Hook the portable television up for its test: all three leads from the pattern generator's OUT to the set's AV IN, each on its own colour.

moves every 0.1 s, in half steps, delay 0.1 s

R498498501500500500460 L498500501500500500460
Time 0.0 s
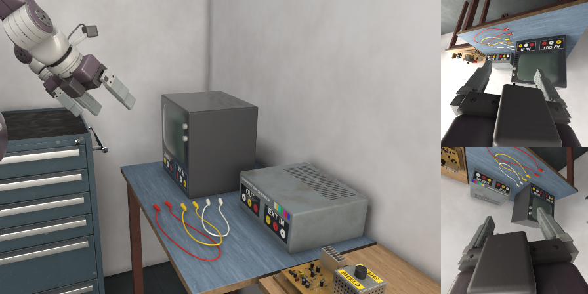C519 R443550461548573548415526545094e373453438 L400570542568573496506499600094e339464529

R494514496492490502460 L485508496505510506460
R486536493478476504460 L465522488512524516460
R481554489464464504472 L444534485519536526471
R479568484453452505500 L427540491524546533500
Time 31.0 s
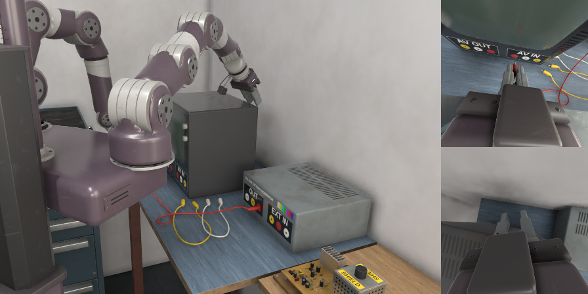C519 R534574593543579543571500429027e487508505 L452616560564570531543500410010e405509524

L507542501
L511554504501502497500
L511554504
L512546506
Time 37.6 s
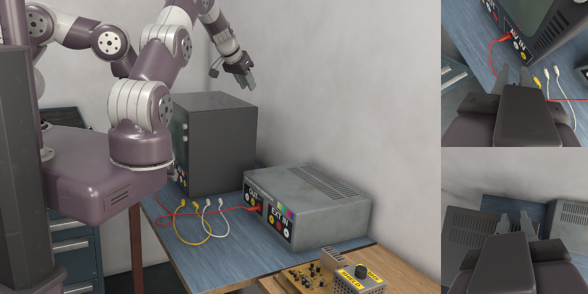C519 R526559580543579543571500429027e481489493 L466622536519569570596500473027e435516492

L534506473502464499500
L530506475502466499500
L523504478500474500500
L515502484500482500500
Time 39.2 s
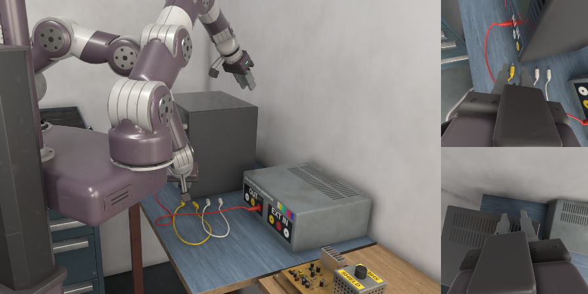C519 R526558580543579543571500429027e481488493 L475624529496568573600500505027e447523484

R497498499 L496546515500494500500
L497554517
L498554514499496498500
L497544508
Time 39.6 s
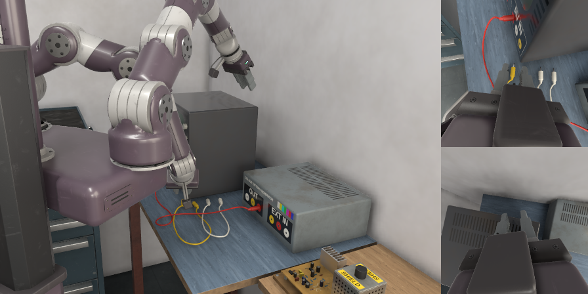C519 R526558580543579543571500429027e481489493 L475634532494568573600501508027e449534487

L496532502
L497522499
L497514499
hold
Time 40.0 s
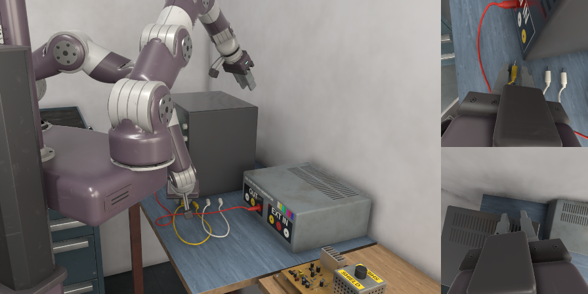C519 R526558580543579543571500429027e481488493 L474641533493569572600500509027e450539487

hold
hold
L497500499500500500473
hold
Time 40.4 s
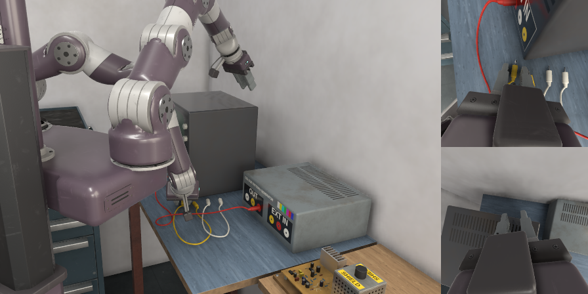C519 R526558580543579543571500429027e481489493 L474642533494569572600500509026e450539487

hold
hold
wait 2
R523500498 L499474498
R547504497 L500450500500504500500
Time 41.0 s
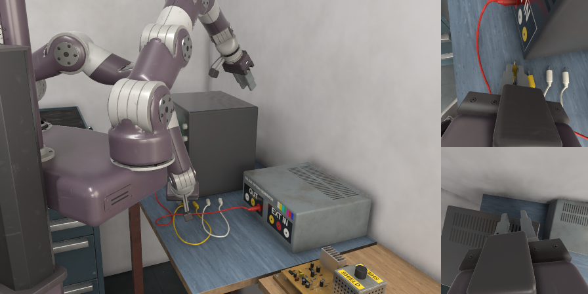C519 R527558580543579543571500429027e481489493 L474641533493569572600500509011e450539487

R561510497 L497444504500512500500
R561516497 L491452509500522500500
R537532498501502497500e519518507 L487464511500528500500e468460511
R508544498e511520513 L485476511500532500500
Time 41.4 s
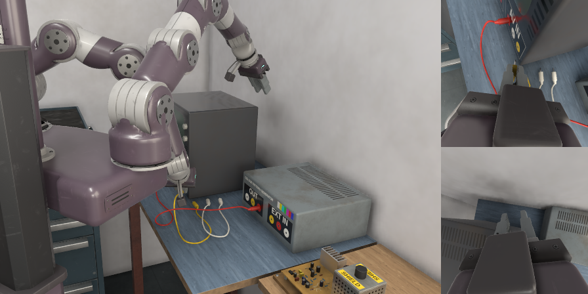C519 R540562580543579543570500429027e488493494 L474630534503569572600500496011e447528488

R496542500 L484480512500534500500
R496536500 L484482512500534500500
R497526499 L485482511500534500500
R496518497 L485482511500534500500
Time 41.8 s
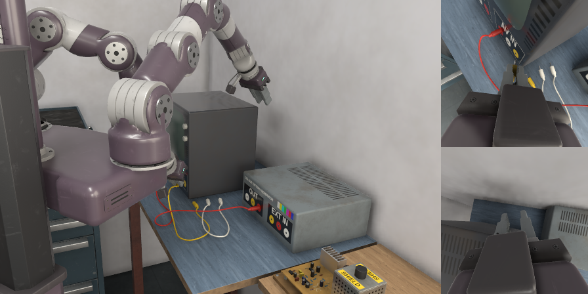C519 R541572580544579543570500429027e489497497 L470626537524569568594500467011e437520492

R496508497 L486482509502534499500
L484482508502534499500
R497498499 L485482510500534500500
L486482509500534500500
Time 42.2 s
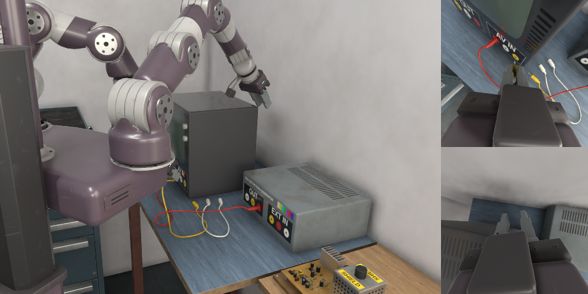C519 R540573580544579543570500429027e489498497 L468623539539569561584500446011e430517496

L486482507500536500500
L486482507500536500500
L486482507499534498500
L486482507500534500500
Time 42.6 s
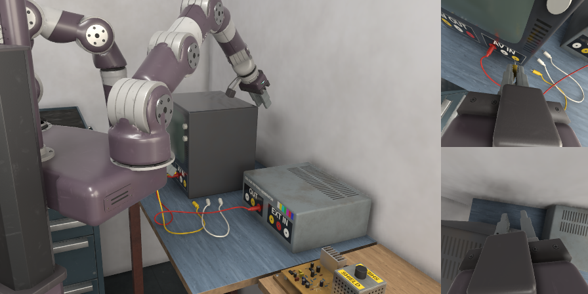C519 R540574580544579543570500429027e489498497 L464619541554569549567500426011e421513503

L486482507500534500500
L487482506500532500500
L490486503500526500500
L492490502500518500500
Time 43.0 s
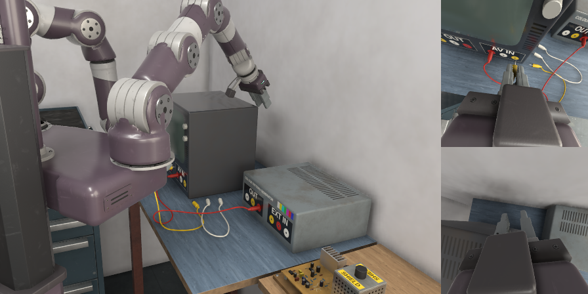C519 R540574580544579543570500429027e489498497 L461615543564569534547500412011e413509510

hold
hold
hold
hold
hold
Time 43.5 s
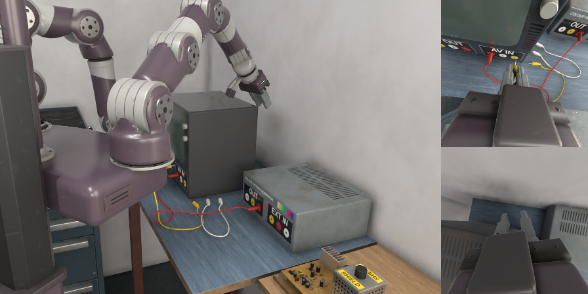C519 R540574580544579543570500429027e489498497 L461615543565569531542500409011e411508512

hold
L498498496
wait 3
L503522501
L507546501
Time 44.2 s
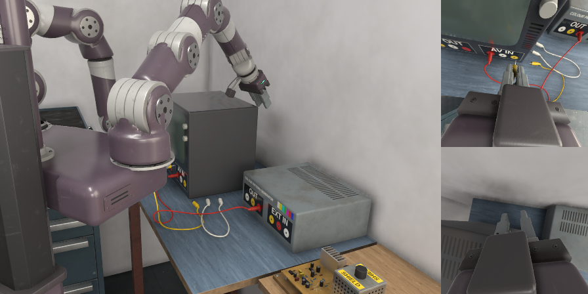C519 R540573580544579543570500429027e489498497 L461615543565569531542500409011e411508512

L508556503
L508556503500500500500
L510548502
L512536501
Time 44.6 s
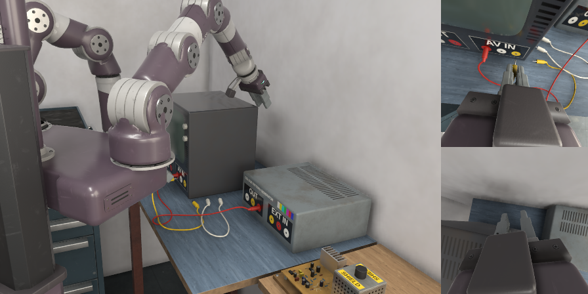C519 R540574580544579543570500429027e489498497 L463628544565569530542500409011e415519516

L515520504498500501500
L517506507
L517500507
L513498505
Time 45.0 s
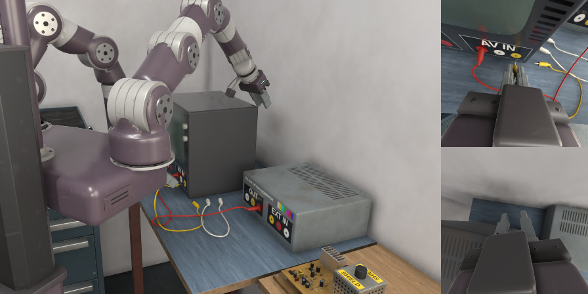C519 R540574580544579543570500429027e489498497 L467632545565570530542499409011e418524517

L511498504
L511496504
hold
L503498501
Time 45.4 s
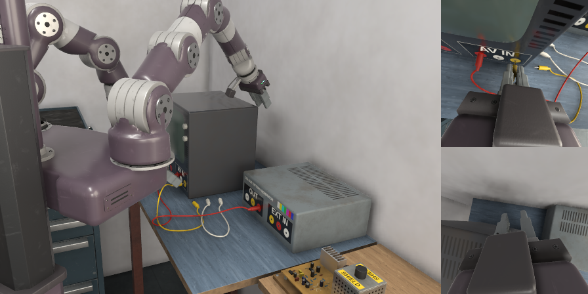C519 R540573580544578543570500429027e489498497 L469632546565570530542499409011e419525517

hold
hold
R496498495 L505498502501500497500
R491498495 L511498504
R491498495 L511496504
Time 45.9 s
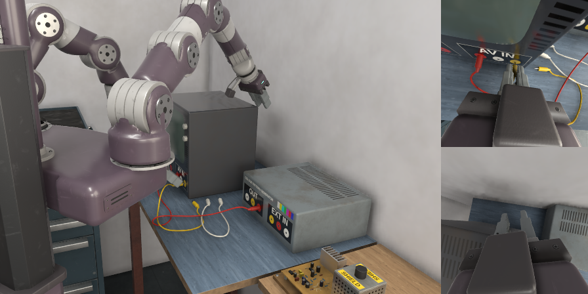C519 R540574580544578543570500429027e489497497 L470632547566569530542499409011e420525518

R491498495 L511496504
R491498495 L514496507503500496500
R493498495 L517496507
R494500496 L520494508
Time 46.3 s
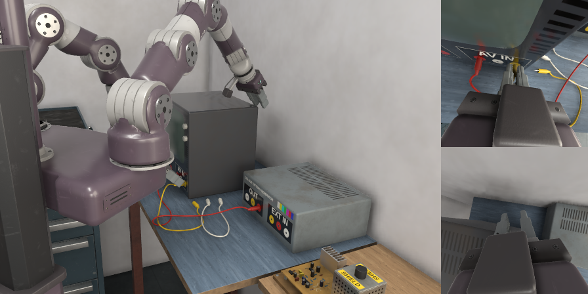C519 R538573579545578543570500429027e488496497 L472632548565569530542499409011e420526518

R494500496 L520494508503500496500
R495500494 L518494509
R495500494
R493500495 L512494507
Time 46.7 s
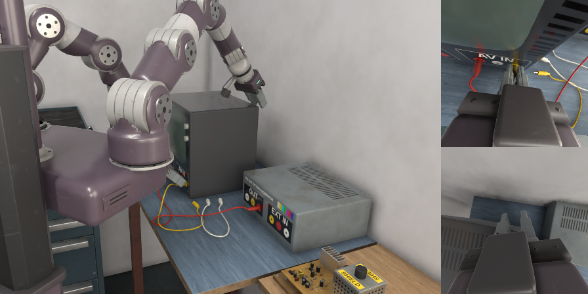C519 R537573579545578543570500428027e487496497 L473632548565570530542499409011e421526518

R490500494
hold
hold
R490500494 L515494508
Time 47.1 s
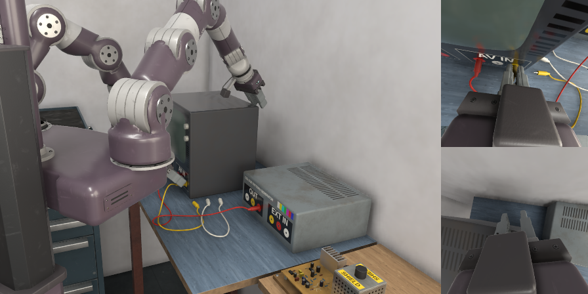C519 R536573579545578543569500428027e487495496 L473632548565570530542499409011e421526517

L518494509
hold
R490502494499496503500 L518494509504502494500
R493502495 L516494510
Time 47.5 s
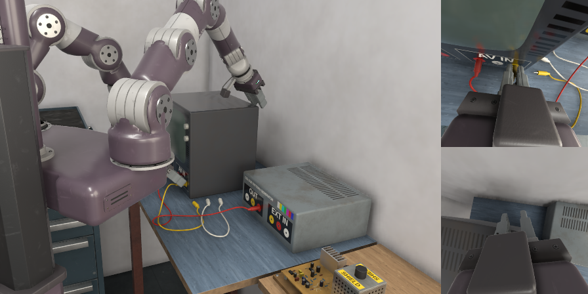C519 R536573579545578543569500428027e487495496 L473632548565570530542499409011e421525517

R496500495 L513494509
R499500498 L510494506503500496500
R502500499 L506496504
R504500500 L501496502501500497500
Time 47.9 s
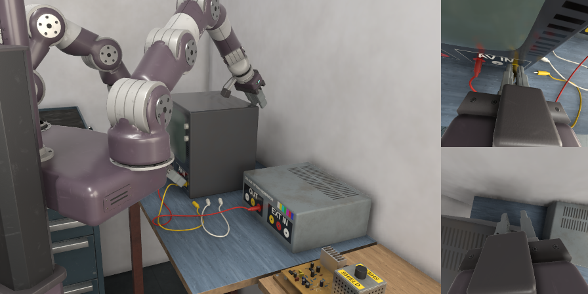C519 R537573579544578544570500429027e488495496 L473632548565570530542499409011e421526518

R507500501 L497496499
L496496500502500499500
hold
R496496497
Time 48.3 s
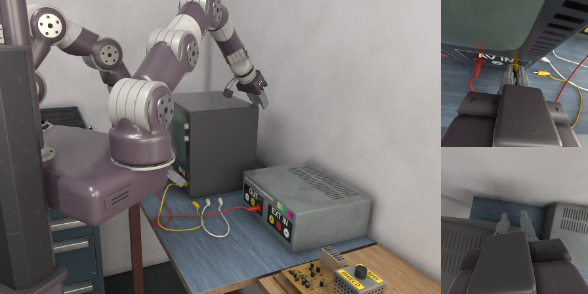C519 R538574579544579544570500429027e488496497 L473632548566569529541499409011e421526518

hold
L497498499500500500500
hold
hold
hold
L499498498
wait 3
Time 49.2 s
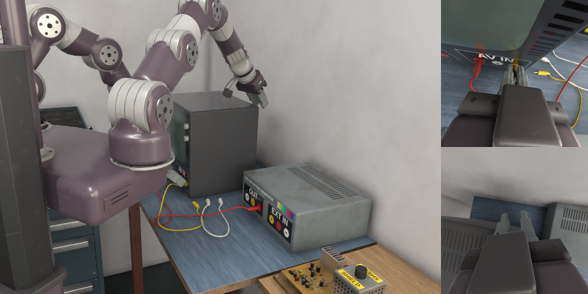C519 R538574579544579544570500429027e488496497 L473632548566570529541499409011e421526518

L497498499500500500516
hold
hold
hold
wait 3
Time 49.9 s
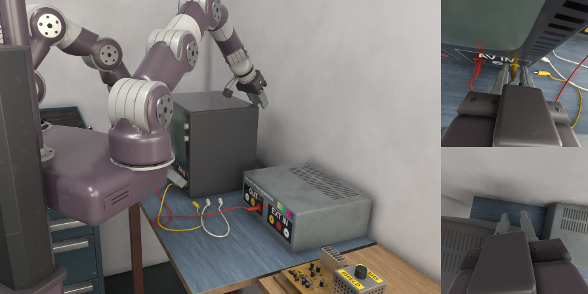C519 R538573579544579544570500429027e488496497 L473632548566570529542499409027e421525518

hold
R502478499 L493478495
R504456500 L484456490502498499500
R506444499499502498500 L472442483502496499500
R506440499 L466438476500492500500
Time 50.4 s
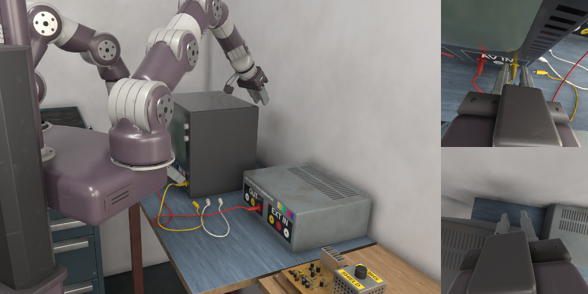C519 R539569580544579544570500429027e488494496 L471627547565569530542500409027e419521516

R504448500 L480460472500480500500
R505458502 L496486469500470500500
R504478500 L504500467500466500500
R502494499 L506502466502466499500
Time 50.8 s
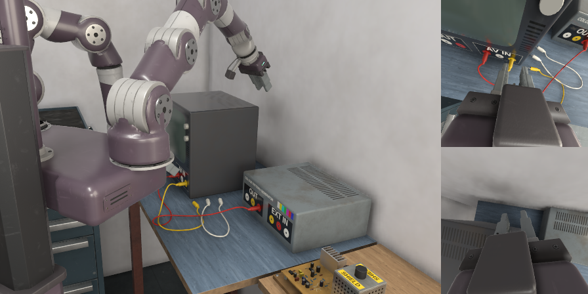C519 R540557580545578543570500429027e488492494 L467619540559569541557499418027e419513505

L503502465503466501500
L501502466501464502500
L501504466500464500500
L504504467502464499500
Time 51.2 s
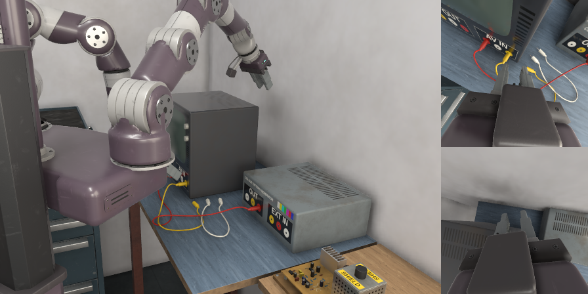C519 R540557580545579543570500429027e488492494 L468620533546569556577500436027e427513493

L505504469502464499500
L506504471500466500500
L509502478500466500500
L513504485500464500500
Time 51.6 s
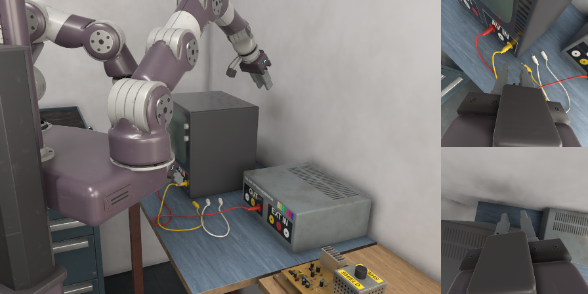C519 R540557580545579543570500428027e488492494 L470621527532569565590500456027e433515486

L521504492500464500500
L526504499500466500500
L528504502502466499500
L529504504502464499500
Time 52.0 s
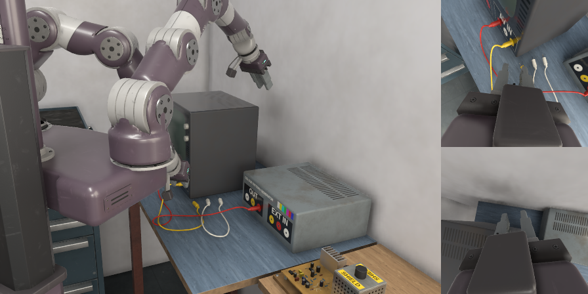C519 R540557580545579543570500429027e488492494 L475622525513569572598500481027e441519482

L530504503500464500500
L529504504500466500500
L528504502500468500500
L525504501502470499500
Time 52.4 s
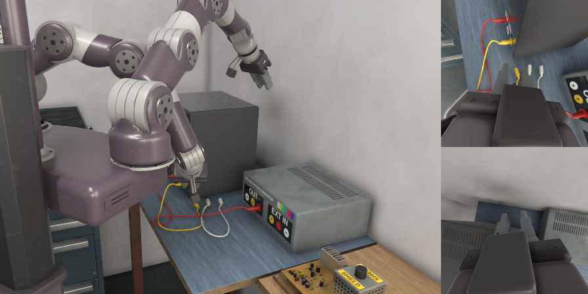C519 R541557580545578543570500429027e488492494 L482623526493568573600501509027e449526482

L521502501502476499500
Re503502501 L513502500499484498500e505532506
L504500500499492498500
L500498500
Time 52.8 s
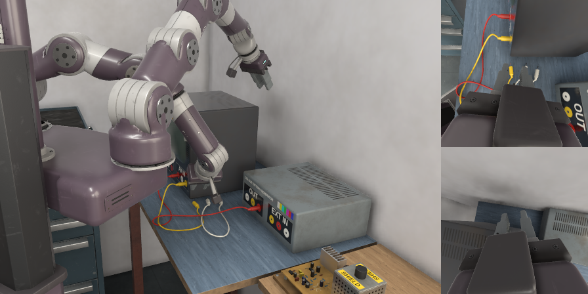C519 R541558580544579543570500429027e488492494 L487625526479568570596501528027e453535483

hold
hold
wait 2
L496498500
hold
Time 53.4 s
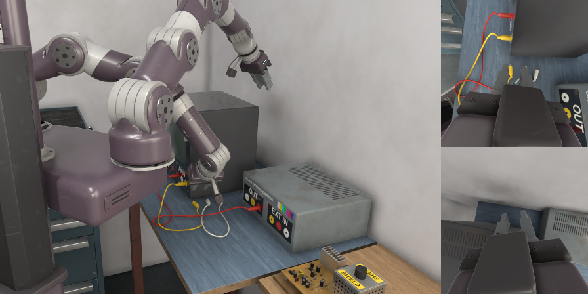C519 R541558580544579543570500429027e488492494 L487625526479568570596500529027e453535483

hold
hold
L495520507
L489544514500498500500
